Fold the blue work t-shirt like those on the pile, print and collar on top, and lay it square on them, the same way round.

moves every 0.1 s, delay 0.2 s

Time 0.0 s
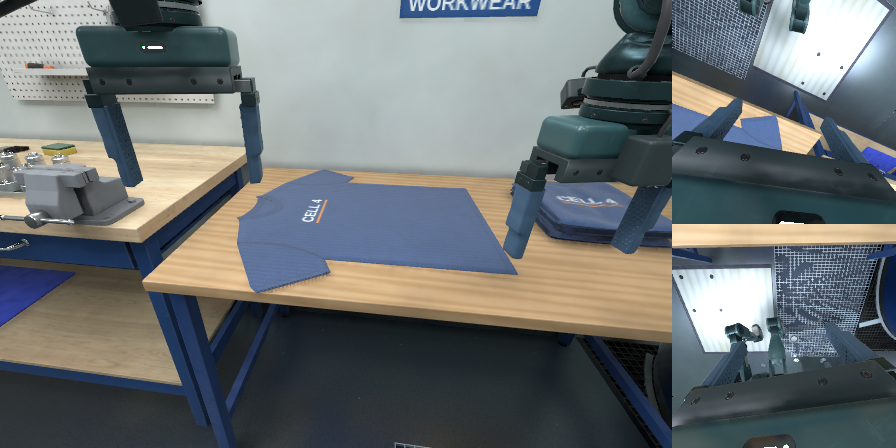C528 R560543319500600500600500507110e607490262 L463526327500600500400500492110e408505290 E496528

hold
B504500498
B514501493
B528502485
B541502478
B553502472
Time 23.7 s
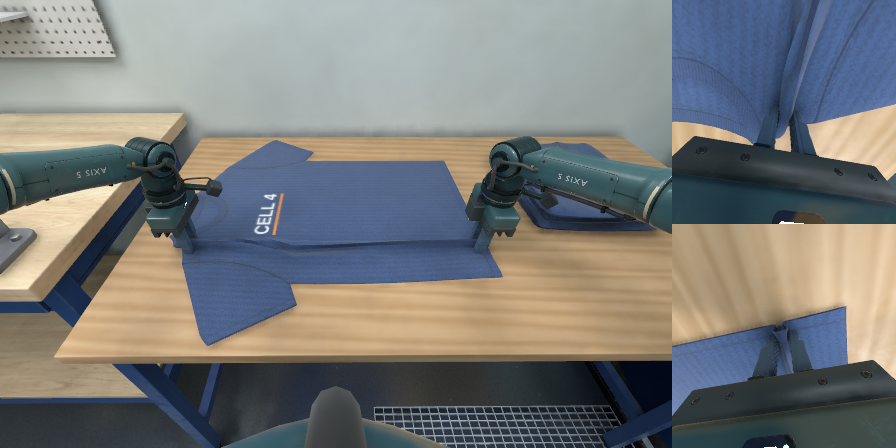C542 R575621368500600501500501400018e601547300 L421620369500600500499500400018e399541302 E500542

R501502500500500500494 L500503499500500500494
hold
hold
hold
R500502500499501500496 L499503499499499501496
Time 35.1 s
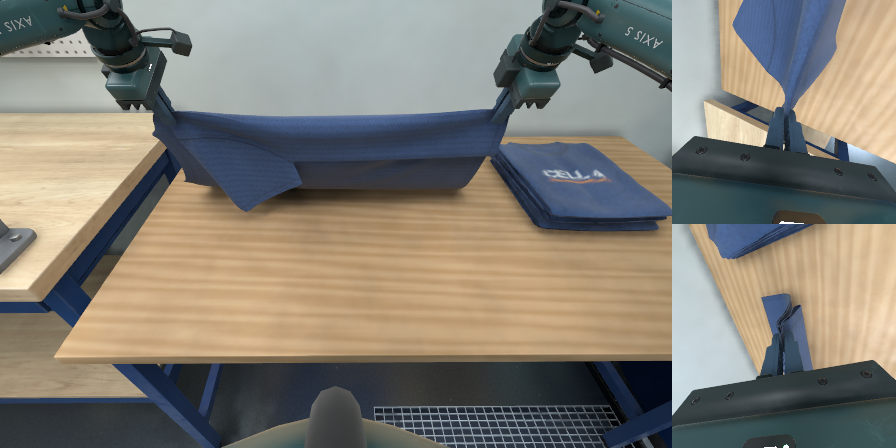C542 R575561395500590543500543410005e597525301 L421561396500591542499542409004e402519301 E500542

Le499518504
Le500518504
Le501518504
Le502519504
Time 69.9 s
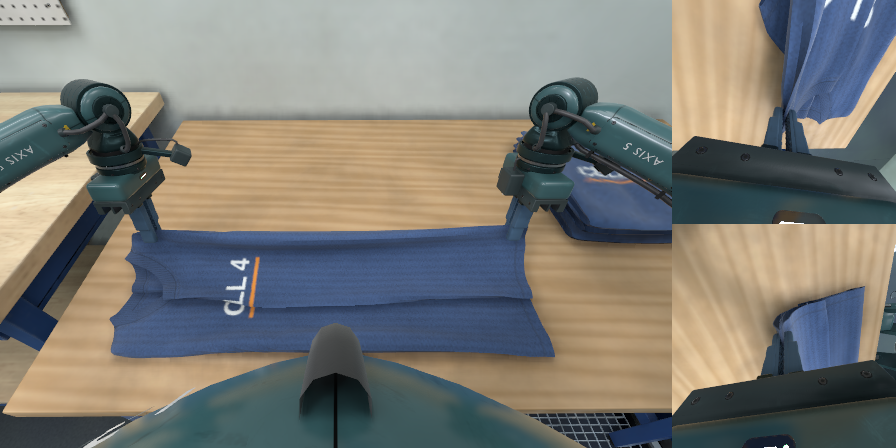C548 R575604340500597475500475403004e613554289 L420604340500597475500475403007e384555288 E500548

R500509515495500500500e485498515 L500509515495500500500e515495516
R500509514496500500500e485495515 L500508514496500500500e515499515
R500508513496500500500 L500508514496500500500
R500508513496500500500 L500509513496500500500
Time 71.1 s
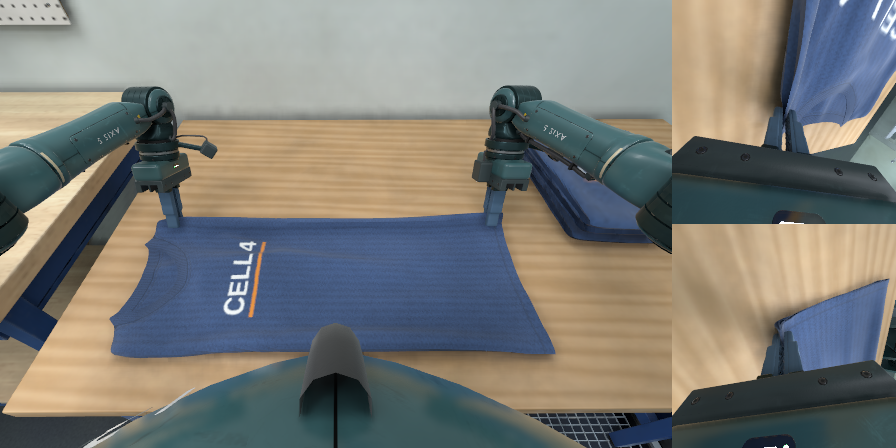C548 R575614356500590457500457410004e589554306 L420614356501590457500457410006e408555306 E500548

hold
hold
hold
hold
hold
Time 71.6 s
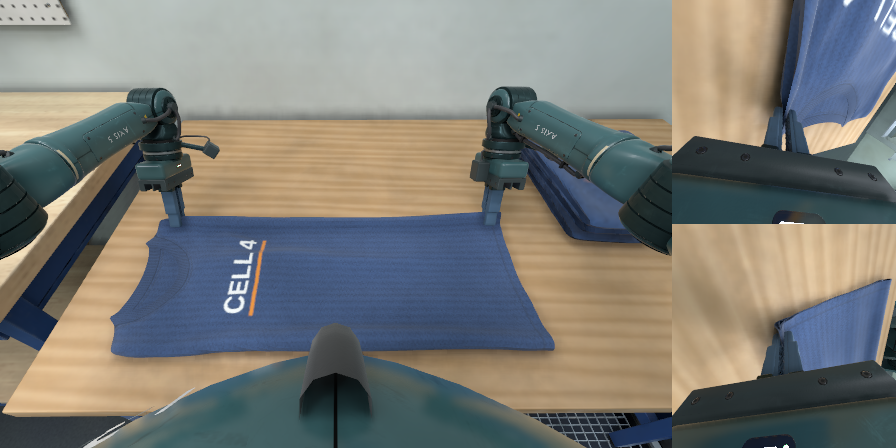C548 R575614356500590456500456410004e588554307 L420614357500590456500456410006e410555307 E500548

hold
R500501502 L500500502
R500501504500500500530 L500501504500500500527
R500500504
hold
R500500500
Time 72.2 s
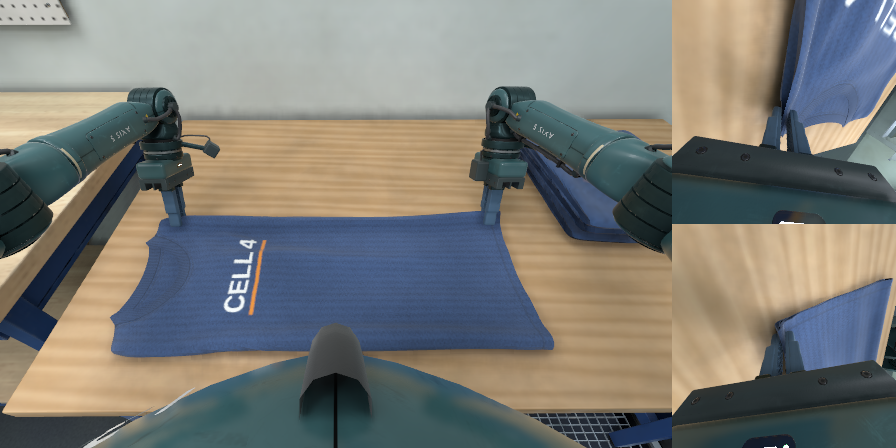C548 R575615357500590456500456410010e586554308 L420615358500590456500456410014e411555308 E500548

hold
hold
L500499501
R500498502501500500500 L500497502501500500500
R500495504502500500500 L500495504503500500500
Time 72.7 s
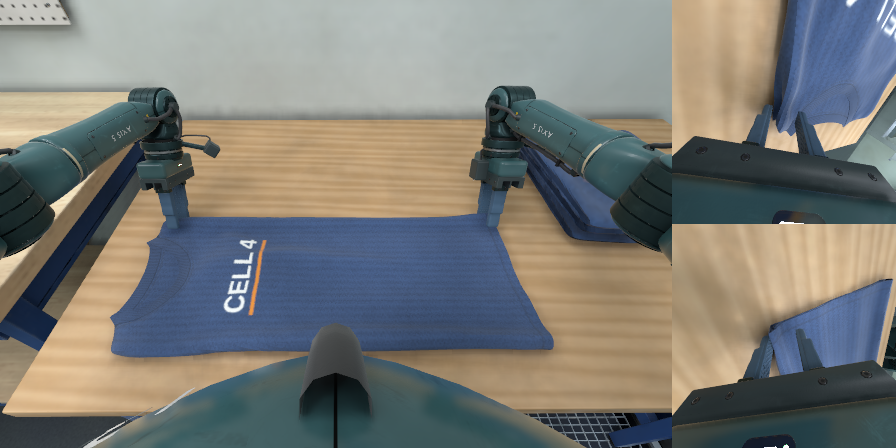C548 R575615358500590456500456410034e586554308 L420615358500590456500456410033e411554308 E500548

R501490506503500500505 L498491506504500500505
R502487507504500500503 L498487507504500500503
R502484508504500500500 L498484508503500500500
R502483508504500500500 L498484507503500500500
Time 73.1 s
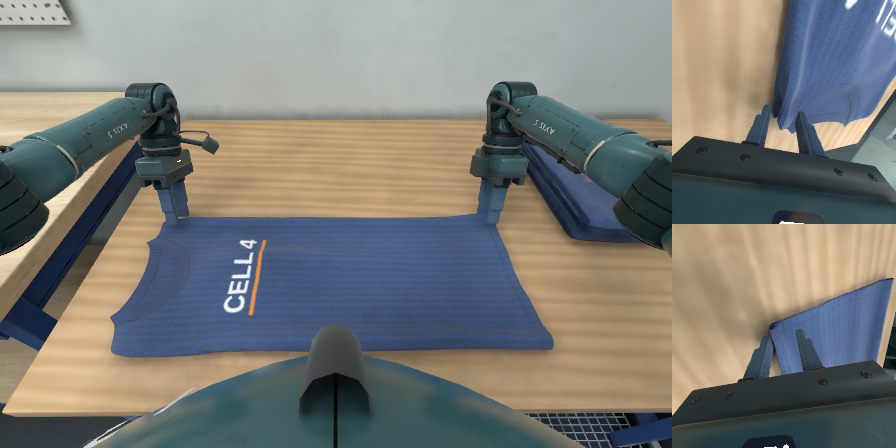C548 R575612359500591459500459409038e587552308 L420612360500592460500460408038e410553308 E500548

R501484506504500500500 L499484506504500500500
R501486504503500500500 L499485504504500500500
R501491502502500500504 L500491503
L500497501500500500504
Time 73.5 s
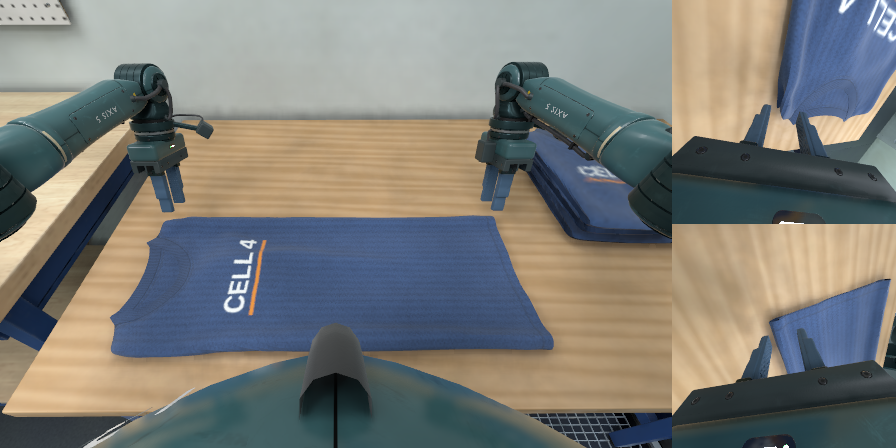C548 R576606362500593464500464407037e588549308 L419606362500593464500464407036e409550308 E500548

R500500501500500500497 L500500500
hold
hold
L500500500500500500497
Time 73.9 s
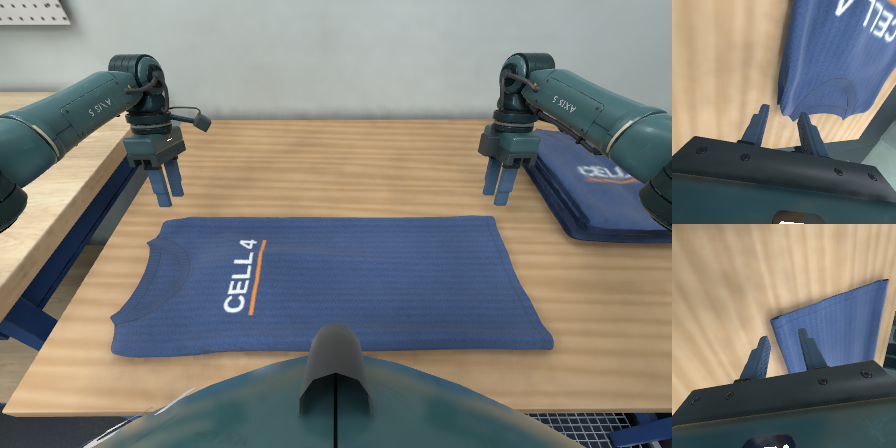C548 R576604363500594466500466406038e589548308 L419604363500594466500466406040e408549307 E500548

hold
hold
hold
R497495500502495502504 L503495498503494502504
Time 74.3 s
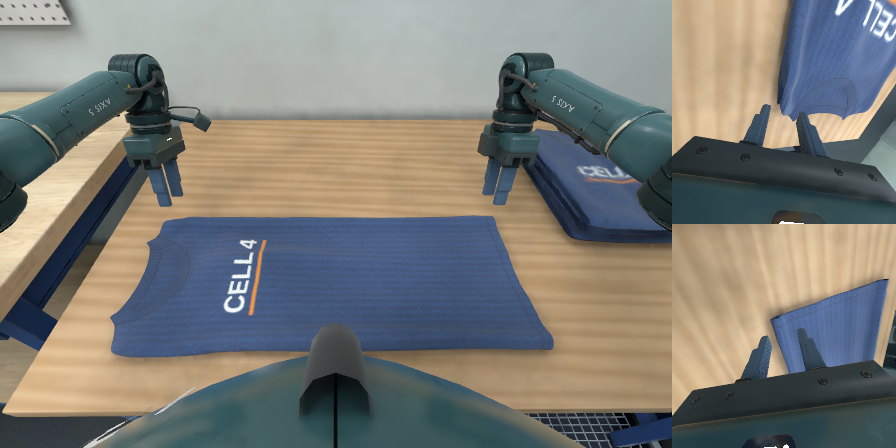C548 R576604363500594466500466406038e589548308 L419604363500594466500466406037e408549308 E500548

R494490500505489503507 L507490496505488503507
R489486500506486504500 L511486491506486503500
R485486499506486504503 L516486487505486503504
R480486499505486504500 L521487484505486503500
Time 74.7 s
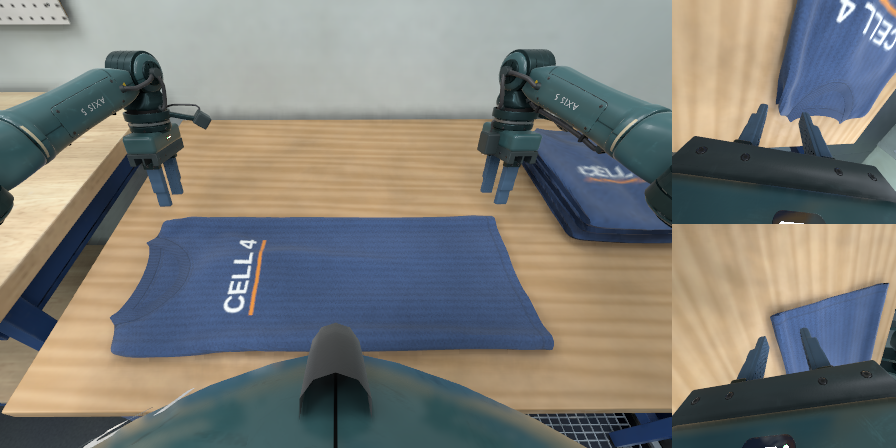C548 R574601363501595470510470405045e593547306 L421601362501595470511470405044e402549304 E500548

R477487498505486503504 L524487481505486503503e483496489
R474489499506486503500 L526488478505486503500e485496490
R473491499506486504503 L527490477505485504503e488498491
R473493499505486504500 L527493478505485503500e492503493
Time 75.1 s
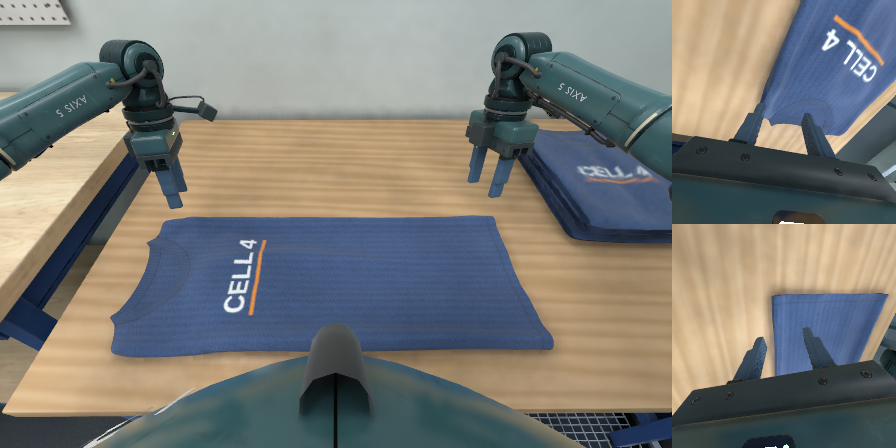C548 R566596362502597478531478407052e594546305 L430595354501598478531479407051e395548299 E500548

R473495498505486504500 L527496479505486503500
R473498498504485503500 L526499479504485502500
R473500498503484502504 L527500478503484502504
R471501498502484501500 L528500477502484501500
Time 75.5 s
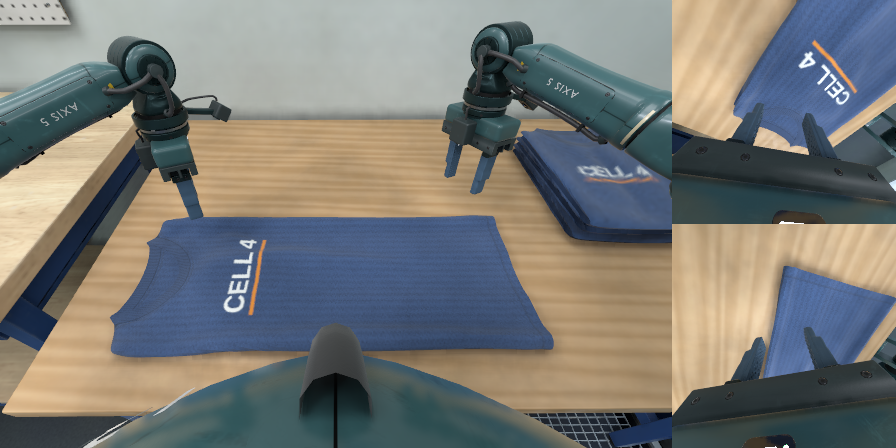C548 R555593361500599486550488414055e593545306 L441593345500599486550488414054e392549297 E500548

R468501498502485501500 L531501475501484501500
R466502498502485501500 L533502474501484500500
R465502498503484501504 L534502474502484501504
R464503498503484501500 L534502473502484501500
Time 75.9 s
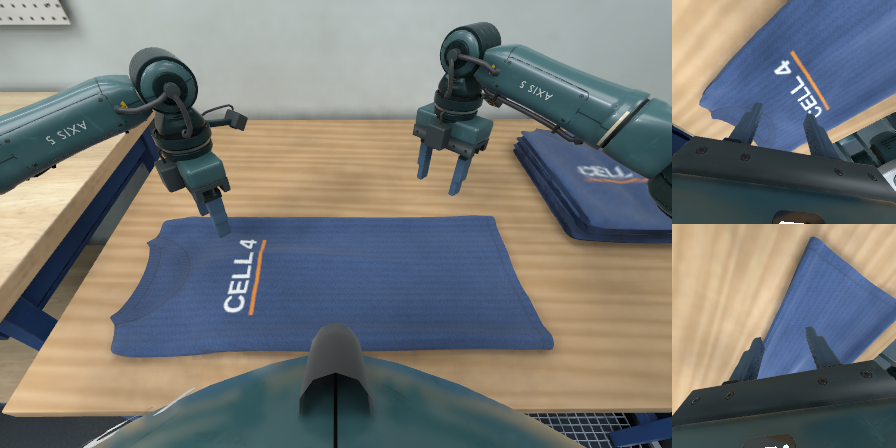C548 R544593361501599489566491426059e589546308 L451593337501599489566492426058e393550297 E500548

R464503498502484502500 L535503472502485501500
R464503498502485502500 L534504473502485501500
R465503499502485501504 L533504474502484501504
R466504499502485501500 L532503475502484500500e520500512
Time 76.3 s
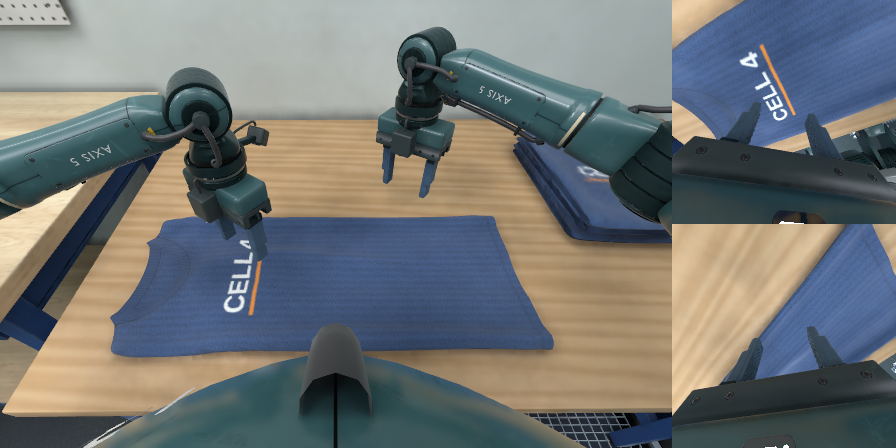C548 R529594360502600492582494442063e581546311 L466594326501600493581495442062e397553300 E500548

R467504499503484501500 L530503476502484500500e520492513
R470505498503484502500 L528504478502484501500e521494513
R472505498502485501503 L526505479501484501503
R476505499502485501500 L523505481501484501500
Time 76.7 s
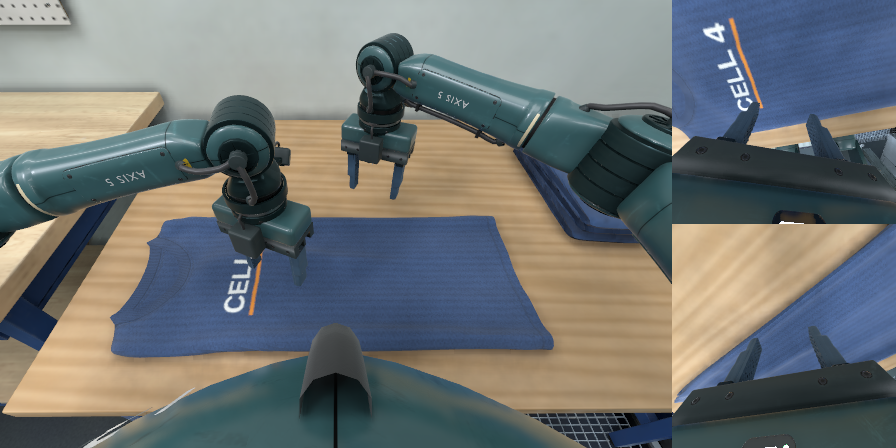C548 R513596359502600497594497465067e570547314 L481596314501600497593498464066e408553307 E500548

R478504500502485501500 L520505484502485501500
R483506500502488501500 L517506486501488500500
R486508500501492501500 L515508488500491500500
R487511499500493501500 L513510489500493500500
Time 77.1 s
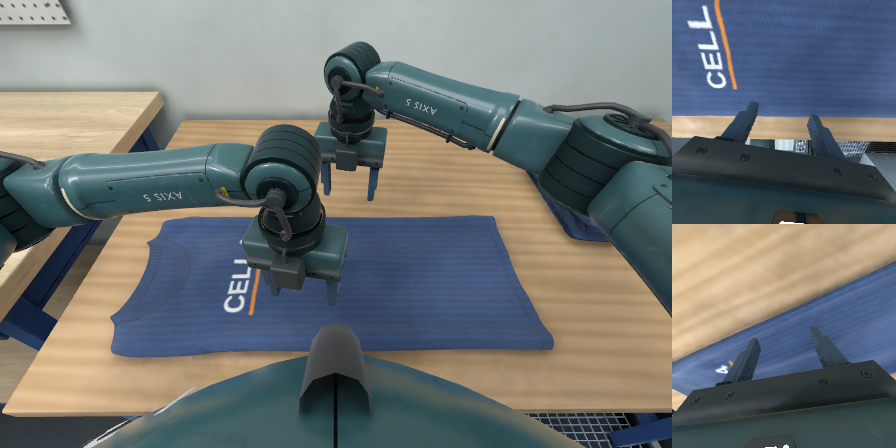C548 R504598359501600499599499483070e564547315 L489598307500600500599500483069e415554309 E500548

R489512499500494500500 L512512490500494500500
R490514499500494500500 L510513491500494500500
R492513500500494500500 L508513493500494500500
R496509500500496500500 L505509496
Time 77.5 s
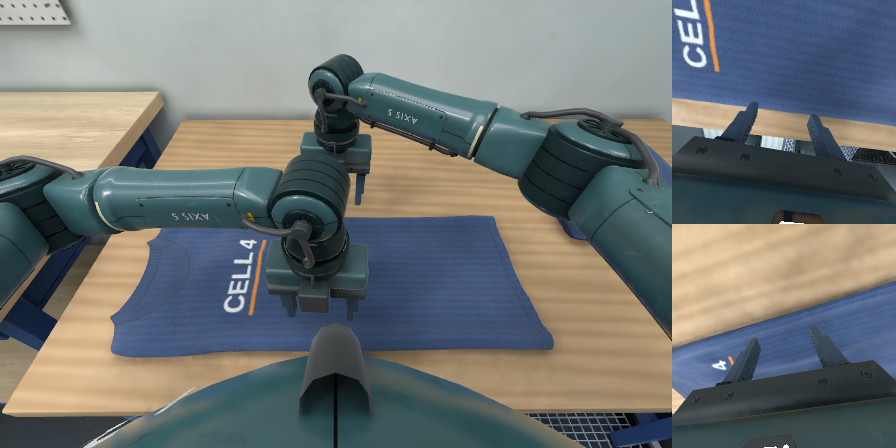C548 R498602359500600500600500495070e559549315 L495602302500600500600500495069e422559311 E500548

hold
hold
hold
hold
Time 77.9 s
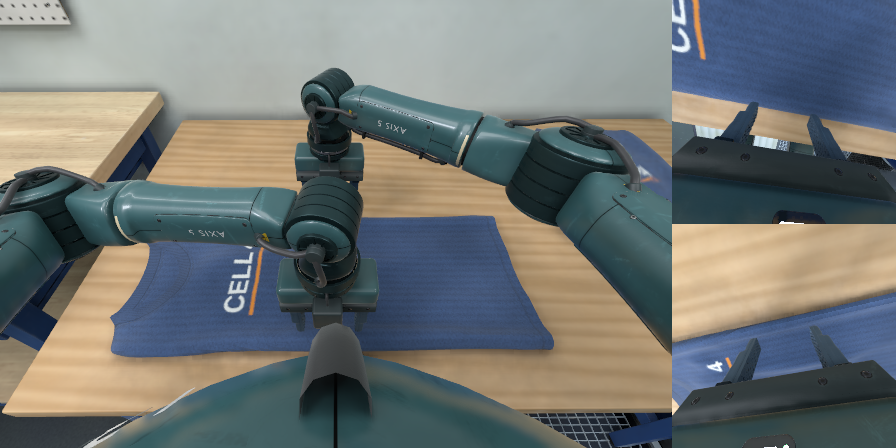C548 R497605359500600500600500500070e558550315 L497605300500600500600500500069e423560310 E500548

R500508498 L500508500
R499516497 L499516501
R499520496 L499520501
R499517496 L499517501
R500514497 L500514501
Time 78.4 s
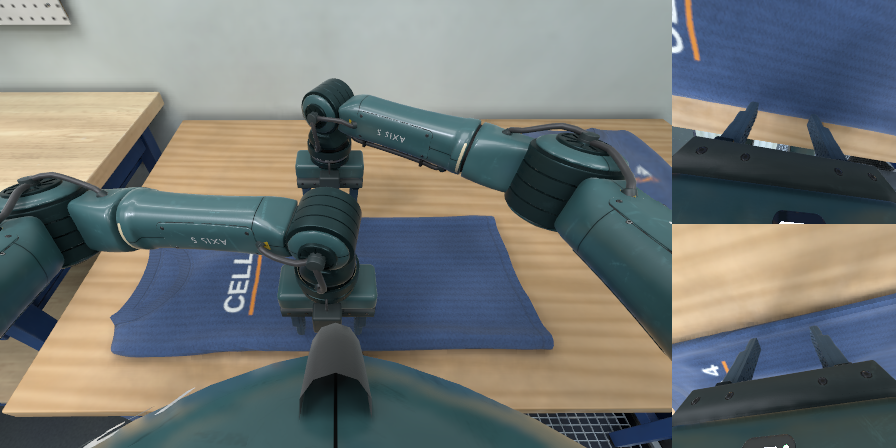C548 R497611358500600500600500500070e558553314 L496611301500600500600500500069e423562309 E500548

R500512498 L500511501
R500509499 L500509500
R500507500 L500507500
R500506500 L500506500
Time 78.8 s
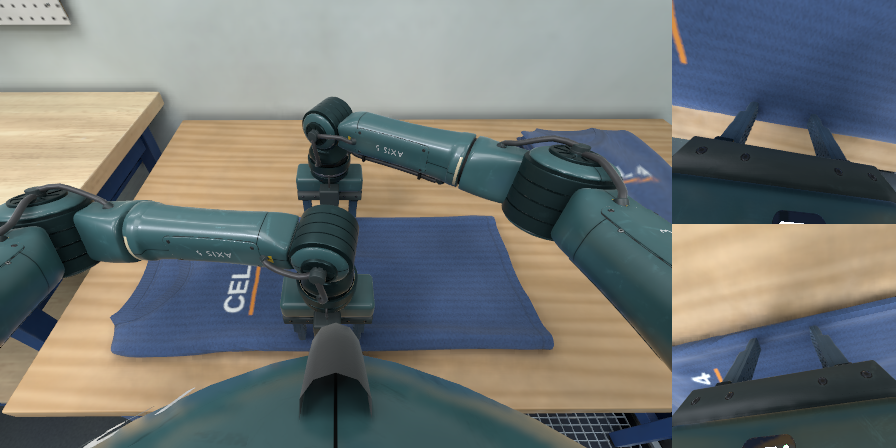C548 R496616357500600500600500500070e558555313 L496616301500600500600500499069e422565308 E500548

R500506500 L500505500
R500505500 L500504500
R500503500 L500504500
R500503500
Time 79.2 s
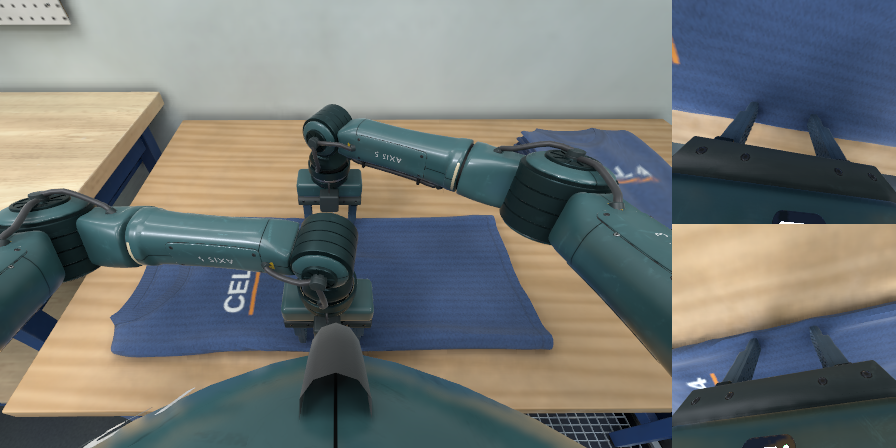C548 R496618357500600500600500500070e557556313 L496618301500600500600500500069e422566308 E500548

L500503500
hold
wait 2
R500503500500500500493 L500502500500500500493
hold
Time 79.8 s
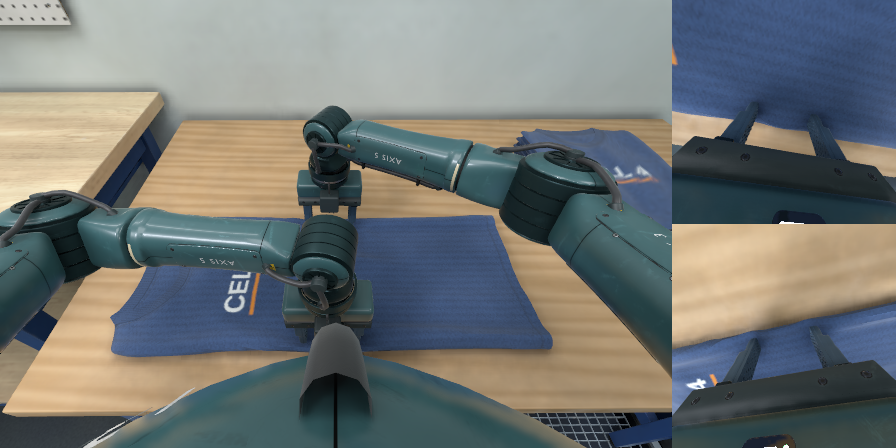C548 R496618357500600500600500500070e557556313 L497618301500600500600500500069e422566308 E500548

hold
R501502500
R501502500500500500493 L499502499499500500493
hold
